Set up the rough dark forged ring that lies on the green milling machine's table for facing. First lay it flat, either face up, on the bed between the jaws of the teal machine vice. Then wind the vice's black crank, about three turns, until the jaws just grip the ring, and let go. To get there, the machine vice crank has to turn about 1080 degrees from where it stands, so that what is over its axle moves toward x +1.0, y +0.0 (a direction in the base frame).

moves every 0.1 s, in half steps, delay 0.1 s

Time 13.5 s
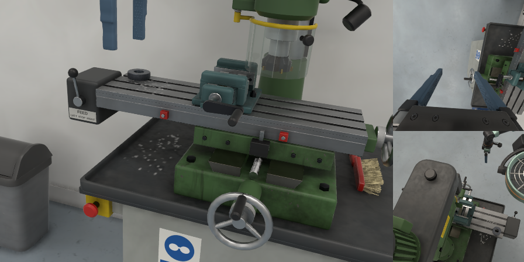C524 R475532393500600500531500595080e403478371

hold
R499502513499500497500
R496506531497502497500
R493512553496506494500
R492518577496506490500
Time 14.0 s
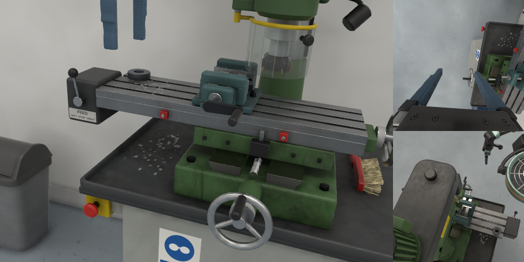C524 R474533397502600498532501595080e403479371

R490520593495506487500
R488520599494508489500e539500505
R490520599494508489500e552494506
R490522598495508487500
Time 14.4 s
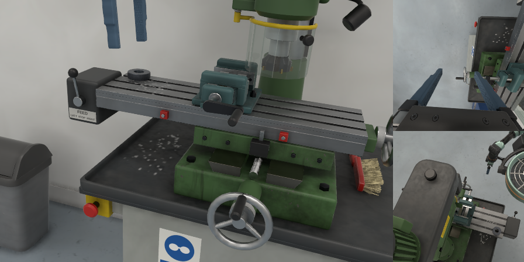C524 R472538421512599492538503593080e412479372

R488522599495510487500
R488520599495510487500
R490520599494508489500
R491520600494508489500
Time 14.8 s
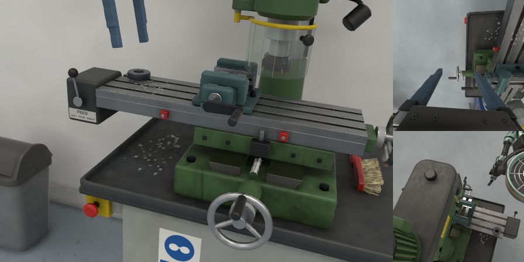C524 R470542440520597486543504590080e427480377

R490520599495508487500e625500590
R486520598495508487500e619476611
R486520598495510487500e610458633
R488520599495510487500e592474650
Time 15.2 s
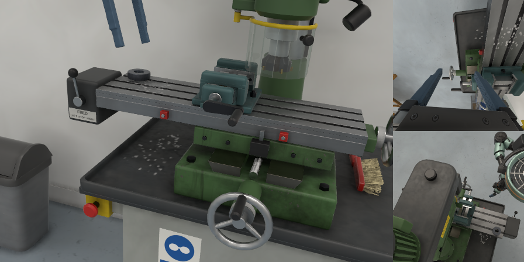C524 R468547464529593479550504586080e461476404

R489520601495508487500e571506648
R487520601494508489500e551500650
R486520598494508489500e530492655
R487520601495506487500e513500648
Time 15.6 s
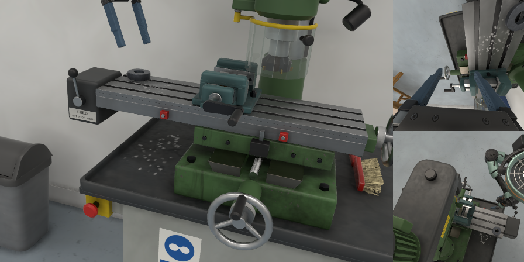C524 R466551483535589472556504583080e472476430

R487524601495506487500e496500643
R488528597495508487500e482508633
R487530596496508488500e473524619
R487534594496506490500
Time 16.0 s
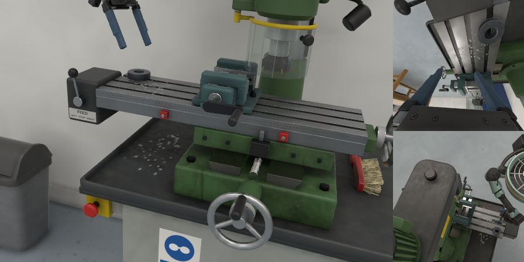C524 R464557505542584465561502579080e473477463

R487540590494506489500
R489542586494506489500
R491536570496504490500
R495528550499502493500
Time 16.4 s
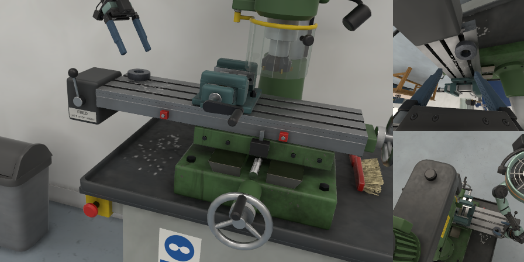C524 R462566525547578458566501576080e463486486

R498518527
R500508511501500498500e492498510
hold
R500498500
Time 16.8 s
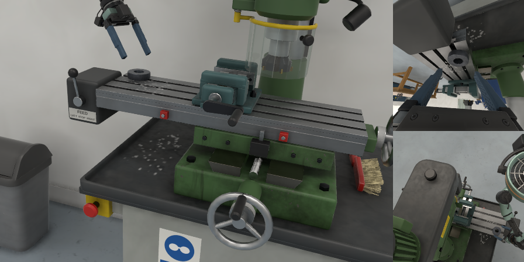C524 R461569530548576457566500575080e457490494

hold
R501502498500496500500
R502504496500492500500
R502508494499484502500
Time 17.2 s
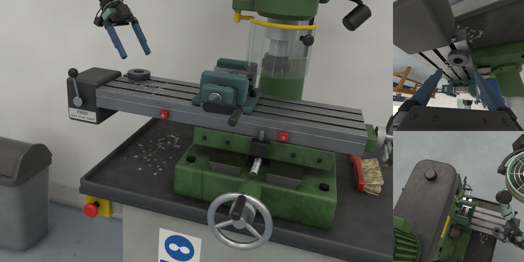C524 R461569529550576459564500577080e458489493

R504510495500478500500
R503514493500474500500
R503518493500472500500
R507528492500478500500
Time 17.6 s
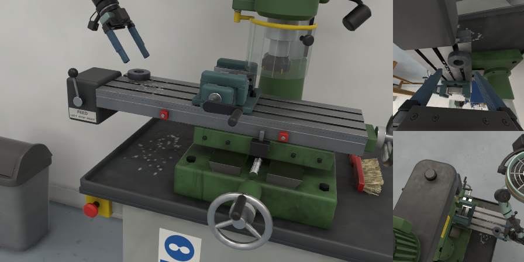C524 R462572528556576467550500586080e459489491

R511538494500488500500e502510496
R509538495
R506528496
R505516498
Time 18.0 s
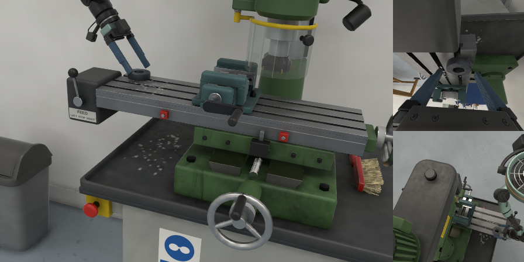C524 R464579527558576472543500590080e460491490

R503508499
hold
R500500500500500500473
hold
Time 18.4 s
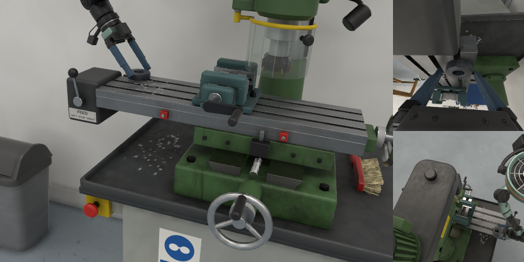C524 R464581526558576472543500590080e460492489

hold
hold
hold
hold
R503478499
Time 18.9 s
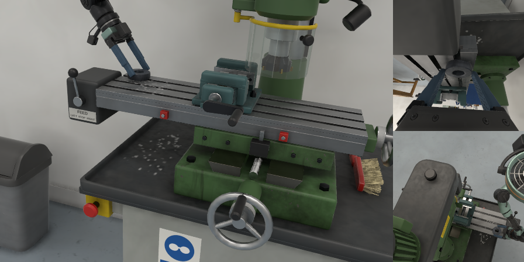C524 R464581526558576472543500590066e460492489

R507456494
R521434487500498500500e524448473
R535422478e528438464
R553428465
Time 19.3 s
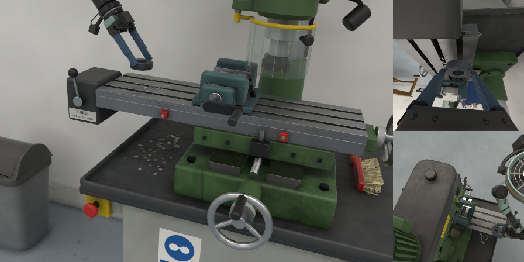C524 R467570524558577473542500591066e463487486

R568442454500498500500
R580454448e531454424
R583462445e521452427
R584470443e515462431
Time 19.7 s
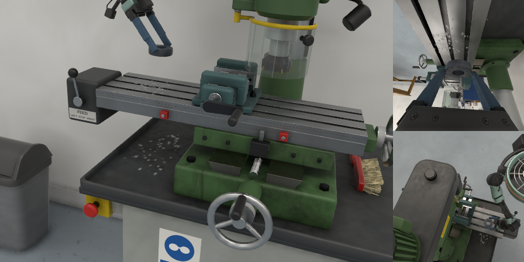C524 R483558514558577474541500591066e470475471

R584476442e512470427
R585480444499498497500e508474432
R580488446e505482441
R562492460e502486453
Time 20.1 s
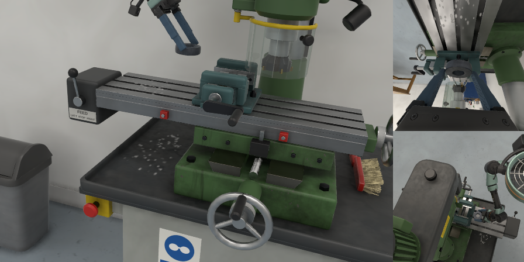C524 R501554501559577474541500591066e473468455

R541496474e500490468
R519498486e500494485
hold
R500498500500500500500
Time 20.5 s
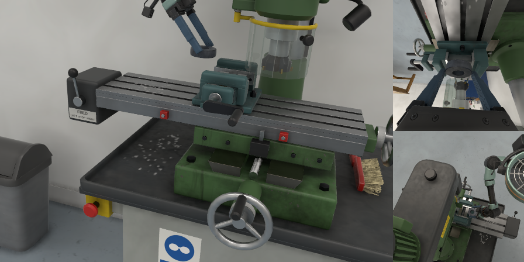C524 R509554495559577474541500591066e473466448

hold
R500498500
R512504496
R526510494
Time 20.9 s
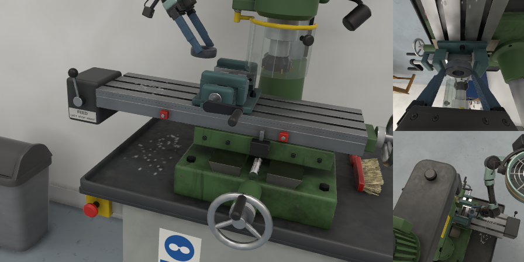C524 R510554495559577474540500591066e473466447

R539518488
R547520485e502512494
R550522484e502514494
R547522485e502516494
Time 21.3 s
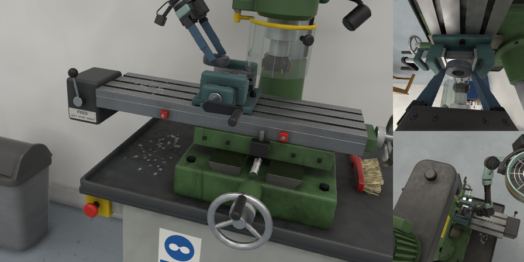C524 R520559492558577474541500591066e474470446

R537522489
R523518492
R512514496
R507510499
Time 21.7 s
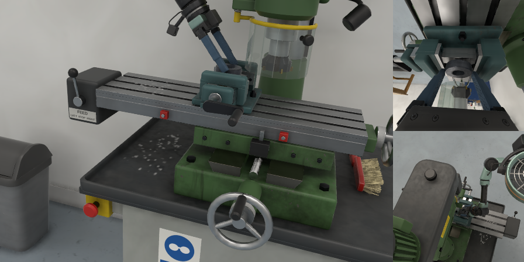C524 R526564490559577474541500591066e474473445

R503506499
R500500500
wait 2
R500502500500500500510
R500502500500500500509
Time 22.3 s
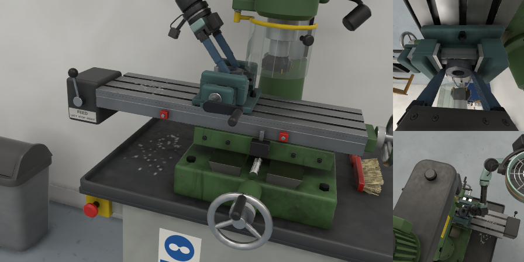C524 R527565490559577474541500591066e474475445

hold
R500500500
hold
hold
R490482504
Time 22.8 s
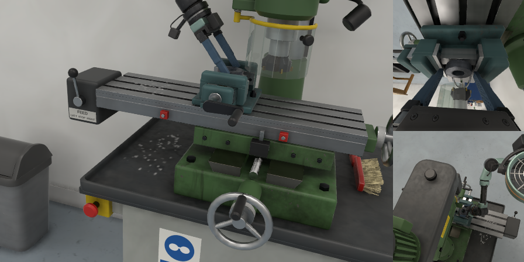C524 R527565490559577474541500591075e474475445

R478464506500498500500
R470450501500492504500e493452480
R467446486499484508496e489444463
R475464470497476512500e486452440
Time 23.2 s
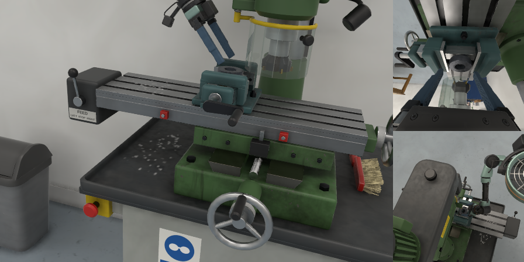C524 R522556490558578477536501593075e473469443

R488488456498470514496e483474424
R494498450498466516500e480490412
R496500451498466516497e477504408
R496502451498468514500
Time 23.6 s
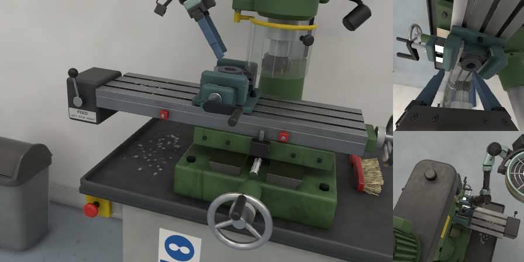C524 R519553479552585490510505599065e468462422

R494502450498468514500
R495502448498466516500
R495502448498466516495e464506434
R495502448498468516500e465512438
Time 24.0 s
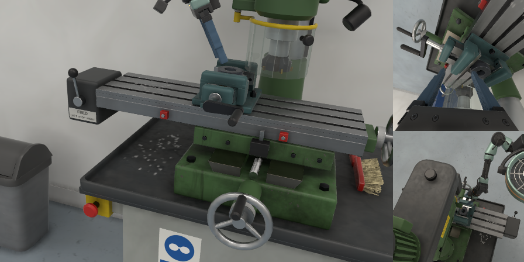C524 R518554469545590500487506599060e462460411

R495502448498468516497e466498451
R495500448498466514500
R493500448498466514500
R494502450498466514500
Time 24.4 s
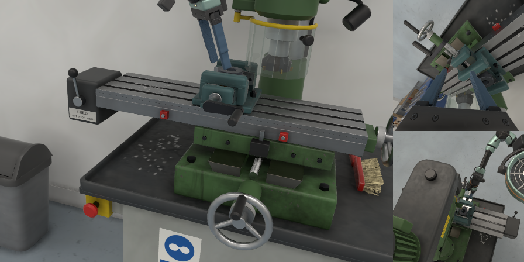C524 R516554458532594509462504593057e454461399

R497506449498466514495
R502510449498464514500
R504510452502464512500
R506514453503464510500
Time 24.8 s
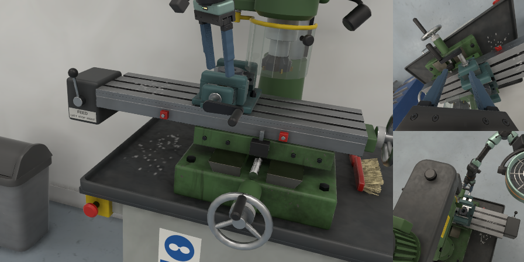C524 R516555447519597516440499580052e449465393

R511518453503464508496
R516520457505464509500e503540497
R518522456506464507500e509538504
R521524459508464506500e515544511
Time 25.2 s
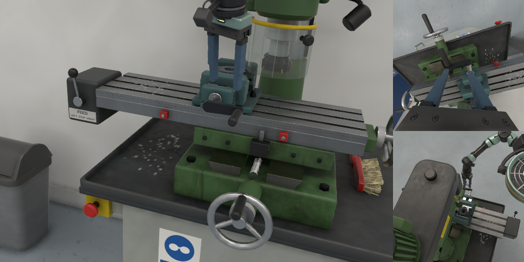C524 R518559436507597523421491561048e448474390

R520528461508464506494
R519536464507466505500
R518546473507470503496
R509552489506480502500
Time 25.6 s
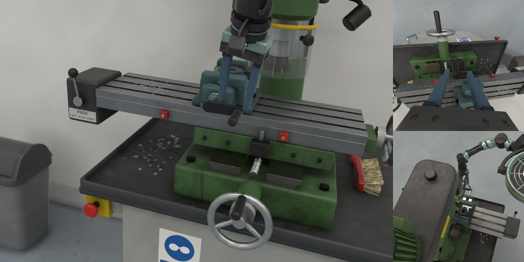C524 R522566428495595530409484537038e453485394

R501554503502490501500
R498548510e507520514
R498538510
R500522506498500499500
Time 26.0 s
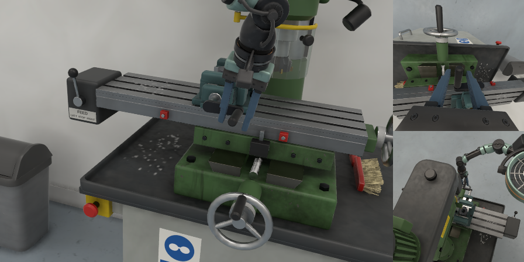C524 R522577429492594532406482530038e456493399

R501506503498500499497
hold
R500500500500500500476
R500500500
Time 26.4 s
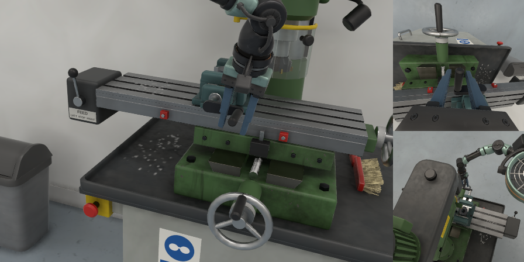C524 R522579429493595531406483530028e457494400

hold
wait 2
R502498501501500498494
hold
hold
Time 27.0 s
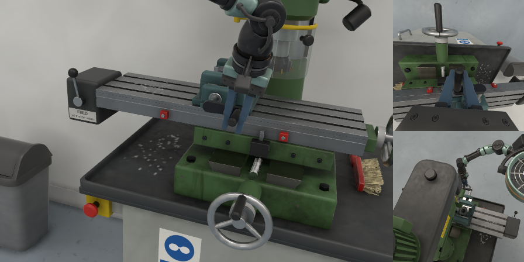C524 R522579429493595531406483530017e456494400

R500510500500500500500
R498524499
R493544501
R485560505
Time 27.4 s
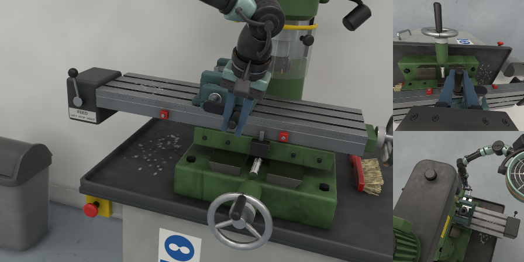C524 R522582429493595531406483530018e457495400

R466568510
R449570514e474524479
R431556521500500500506e467512465
R424532523500500500504e459502457
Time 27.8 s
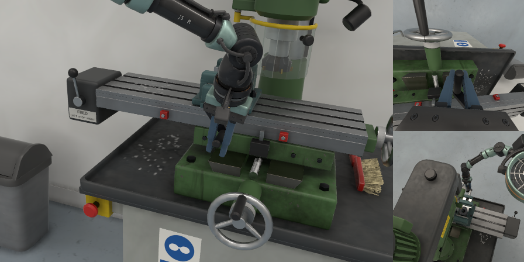C524 R514595432493595531406483530018e453501398

R417504524e459482453
R418478525500500500506e459468453
R426452522500500500504e462458456
R443432518500500500506e466448462
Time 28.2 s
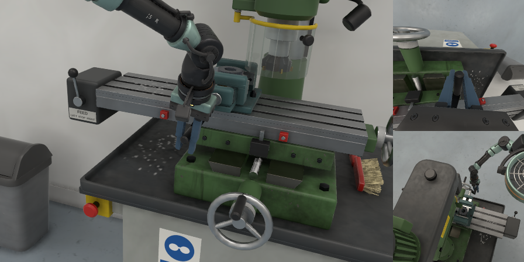C524 R496593438493595531406483530017e442496386

R463420511499500502504e476444473
R483412504e485446483
R505410498e491452490
R525414493e503454499
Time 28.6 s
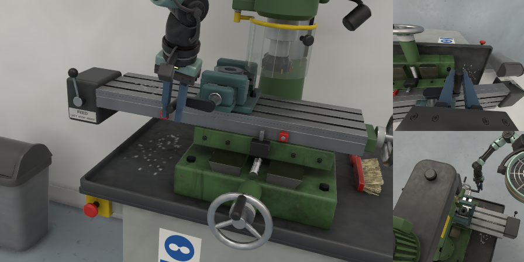C524 R492575439492595531406483530018e438485382

R545424486e513462510
R559438483e524478516
R572458478501500498506e537494526
R582480475501500498504
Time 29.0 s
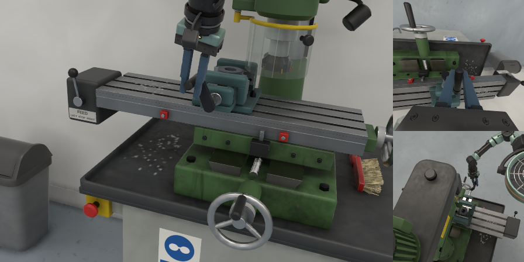C524 R502563436491595531406482530018e441480384

R584508474500500496506
R579536476499500497504
R566562482
R549578486e533550546
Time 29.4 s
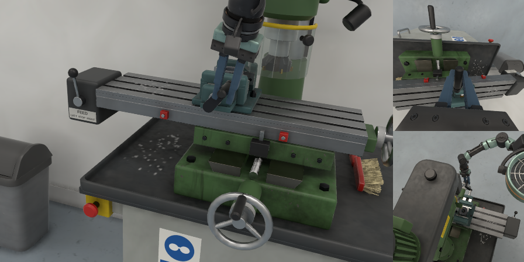C524 R518566431491595531407481530018e451485393

R525590493e520550536
R503594499e507552525
R481590505e493546508
R463582511501500498506e480538490
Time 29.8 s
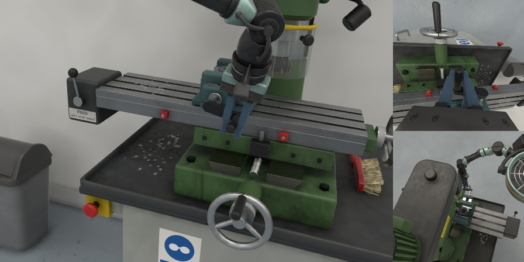C524 R521585430492595531406482530018e457496401

R446568515e468524472
R434552518
R424530523500500500504
R417506524499500502500
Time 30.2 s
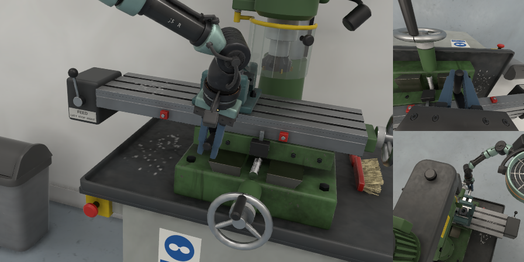C524 R509597434494595532406483530018e451501396

R419476523e464466457
R426450522e465448458
R446428517500500500506e469442464
R466414510500500500504e475440472
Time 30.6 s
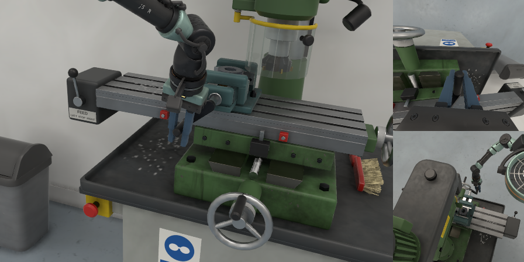C524 R494591439493595531406483530018e442495386

R490408503e483444482
R510410496
R530416491
R545426486500500500506
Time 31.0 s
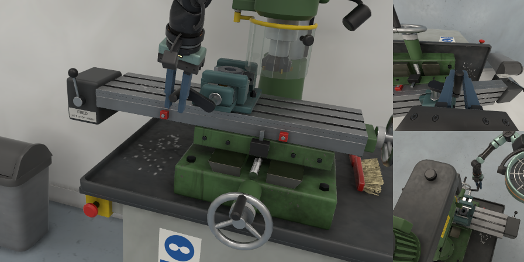C524 R494572439492595531406482530018e438484382

R560440481501500498504
R572456478
R579484476499500497506e547498534
R582508475
